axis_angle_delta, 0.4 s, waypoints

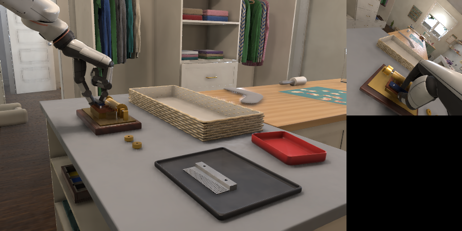R 694 3 84, 3 -4 -100, 73 -69 5, 1, tips 22 50 176, 23 82 178, 10 63 90, -14 60 80, -31 59 72. Camera -135 -503 287, 92 28 -26, 29 -96 2

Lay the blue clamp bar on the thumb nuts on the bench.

position: -0.5 -0.7 2.4; gripper: 0.0; thumb: 0.1 1.1 -0.3; index: 0.2 -1.3 -0.4; middle: 0.0 0.0 0.0; ring: 0.0 0.0 0.0; little: 0.1 0.0 0.0
